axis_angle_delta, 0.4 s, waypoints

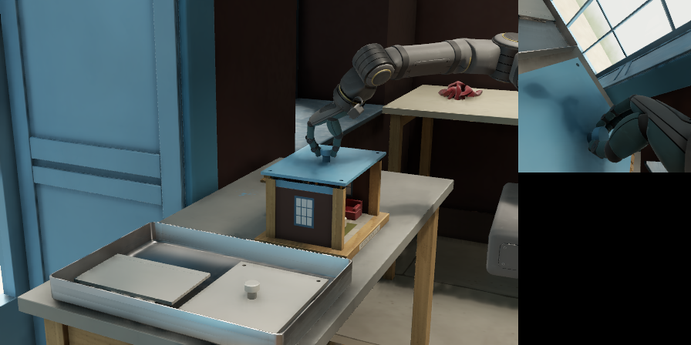R 524 -41 182, -2 -22 -98, 100 -9 0, 19, tips 12 23 104, 17 53 105, 4 55 105. Base. Camera 105 1272 538, 38 -88 -28, -92 -40 0

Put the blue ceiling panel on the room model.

position: 0.0 0.0 -1.1; gripper: 0.4; thumb: 0.1 1.4 -0.4; index: -0.1 -0.9 -0.3; middle: 0.0 -0.6 -0.2
base: 0.0 0.0 0.0
